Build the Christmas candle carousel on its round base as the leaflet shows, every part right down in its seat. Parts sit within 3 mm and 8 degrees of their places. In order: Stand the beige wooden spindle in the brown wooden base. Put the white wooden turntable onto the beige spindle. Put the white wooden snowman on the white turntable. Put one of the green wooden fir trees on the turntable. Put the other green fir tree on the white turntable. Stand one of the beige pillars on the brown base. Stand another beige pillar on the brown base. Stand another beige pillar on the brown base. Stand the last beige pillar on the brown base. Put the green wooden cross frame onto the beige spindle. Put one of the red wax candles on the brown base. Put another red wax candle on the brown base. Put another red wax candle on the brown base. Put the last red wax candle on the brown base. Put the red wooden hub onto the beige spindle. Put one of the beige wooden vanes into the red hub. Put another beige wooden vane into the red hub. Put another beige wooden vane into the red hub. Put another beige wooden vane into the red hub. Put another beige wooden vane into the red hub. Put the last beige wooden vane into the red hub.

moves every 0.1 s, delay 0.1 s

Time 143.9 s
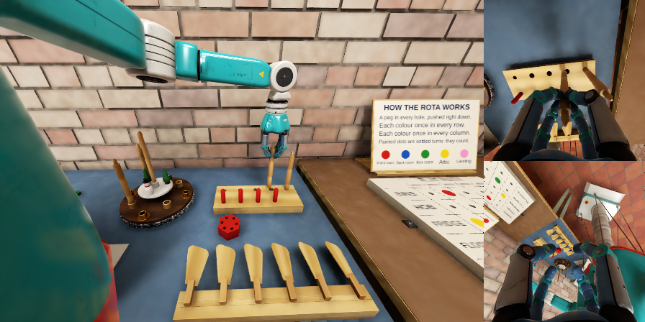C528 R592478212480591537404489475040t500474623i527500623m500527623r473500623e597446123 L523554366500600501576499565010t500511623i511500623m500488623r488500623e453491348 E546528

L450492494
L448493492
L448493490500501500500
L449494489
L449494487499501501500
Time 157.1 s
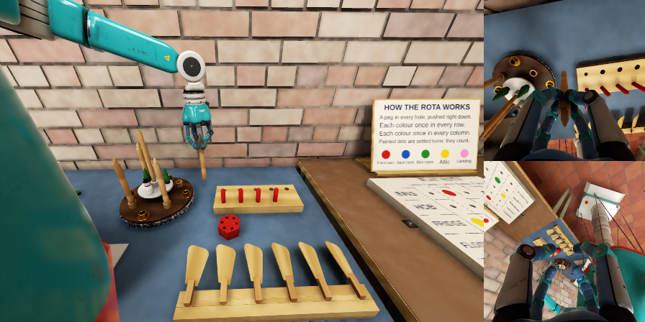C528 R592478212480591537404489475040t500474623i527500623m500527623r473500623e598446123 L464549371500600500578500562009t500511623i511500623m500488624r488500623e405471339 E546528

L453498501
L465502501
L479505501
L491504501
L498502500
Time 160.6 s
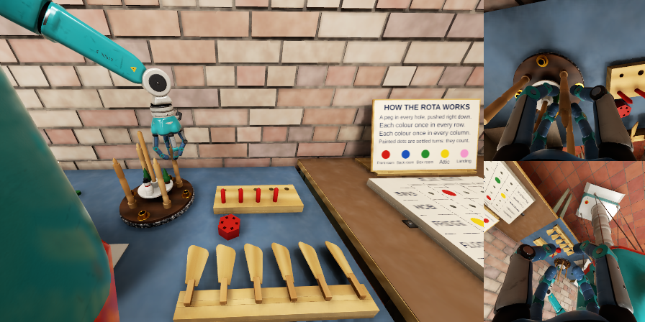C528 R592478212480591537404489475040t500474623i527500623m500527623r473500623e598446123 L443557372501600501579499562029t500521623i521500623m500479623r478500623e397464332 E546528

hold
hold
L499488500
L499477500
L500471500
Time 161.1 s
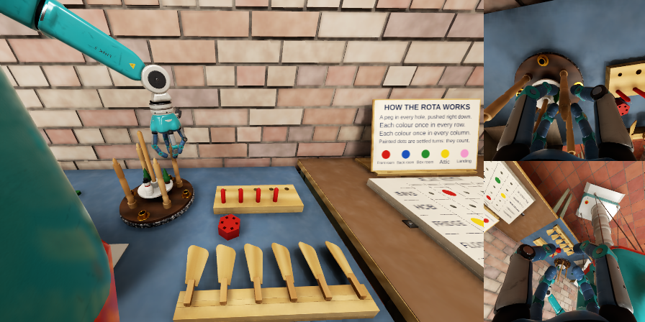C528 R592478212480591537404489475040t500474623i527500623m500527623r473500623e598446123 L443554372501600501579499562030t500522623i522500623m500478623r478500624e397463332 E546528

L498471499
L492476500
L484482502
L471485503
L458486505
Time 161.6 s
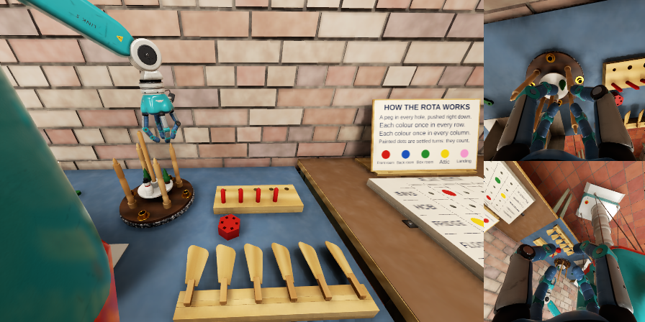C528 R592478212480591537404489475040t500474623i527500623m500527623r473500623e598446123 L438542372501600501579499561030t500522623i522500623m500478623r478500624e395453328 E546528

L453487506
L452489506
L458492504
L466495501
L480498499
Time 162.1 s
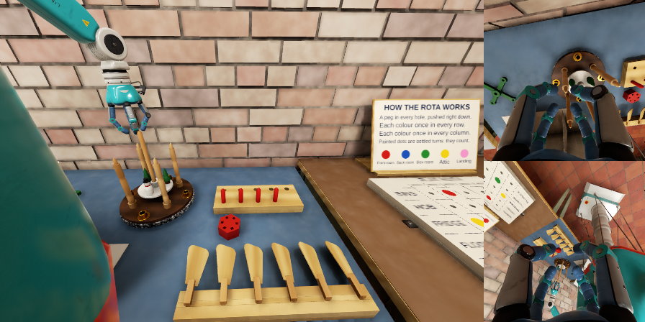C528 R592478212480591537404489475040t500474623i527500623m500527623r473500623e598446123 L414536375501600501579498561030t500522623i522500623m500478623r478500624e393441320 E546528

L492499499
hold
hold
hold
B496500500
B484500499
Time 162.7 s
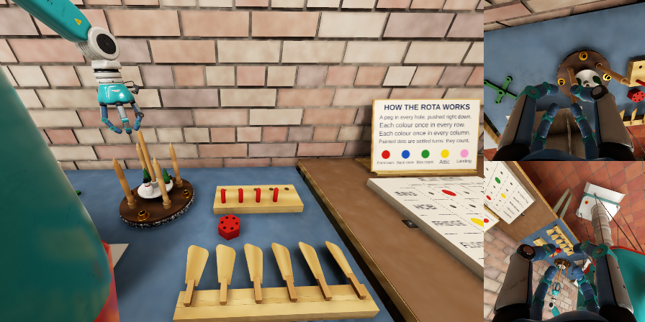C528 R592478212480591537404489475040t500474623i527500623m500527623r473500623e598446123 L411536375501600501579499561030t500522623i522500623m500478623r478500624e393440319 E546528

B472500498
B470500500
B478500501
hold
hold
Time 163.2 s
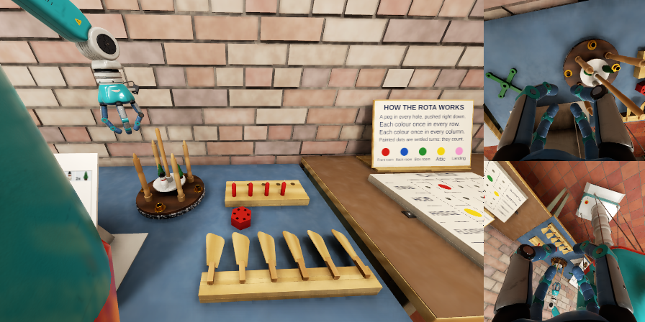C528 R592477212480591537404490475040t500474623i527500623m500527623r473500623e599446124 L411536375501600501579498561030t500522623i522500623m500478623r478500624e395440320 E546528

hold
hold
hold
hold
hold
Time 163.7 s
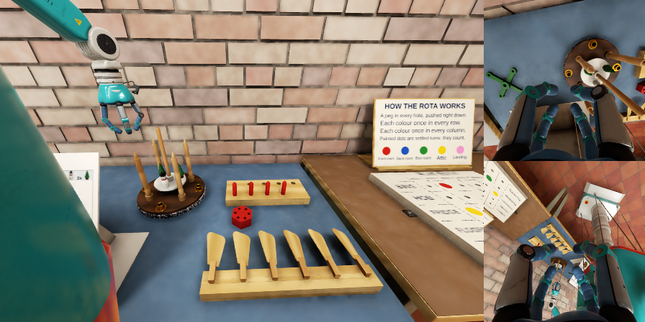C528 R592478212480591537404489475040t500474623i527500623m500527623r473500623e598446123 L411536375501600501579498561030t500522623i522500623m500478623r478500624e394440319 E546528

hold
hold
L488507496t500502500i502500500m500498500r498500500
L477516495t500511500i511500500m500489500r490500500
L467523494
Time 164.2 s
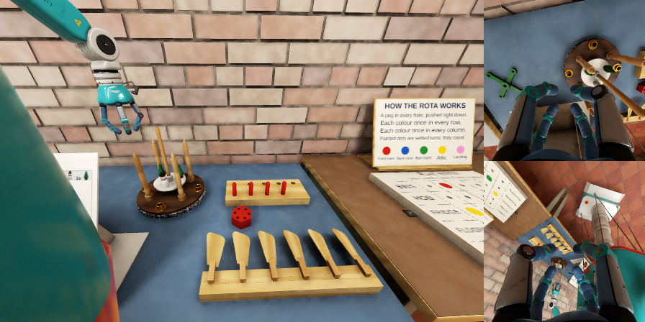C528 R592478212480591537404489475040t500474623i527500623m500527623r473500623e598446123 L409538375501600501579499561030t500522623i522500623m500478623r478500624e393440319 E546528

L459527493
L455528494
L454527496
L454526496501502501500
L455526495501506502500
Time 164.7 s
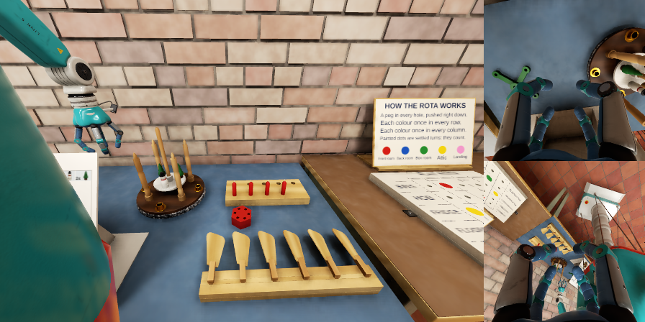C528 R592478212480591537404489475040t500474623i527500623m500527623r473500623e598446123 L387552372501600501579499561051t500533623i532500623m500468623r468500624e392447322 E546528

L455527493501513503500
L456528491502519505500
L458530488503523507500
L460531486504524507500
L462531485504524506500
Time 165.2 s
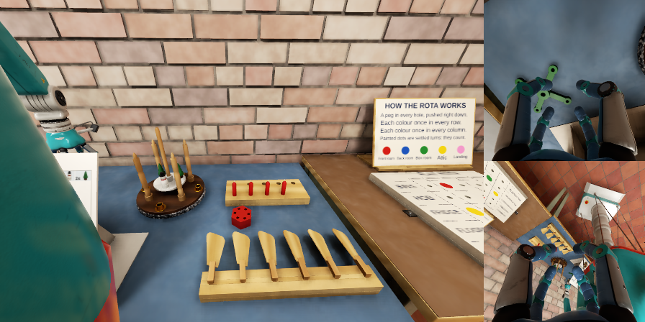C528 R592478212480591537404489475040t500474623i527500623m500527623r473500623e598446123 L362568368494600504592504538052t500533623i533500623m500467623r468500624e390460326 E546528

L464531485503522506500
L472527487502516505500
L482521491501510503500
L491511496
hold
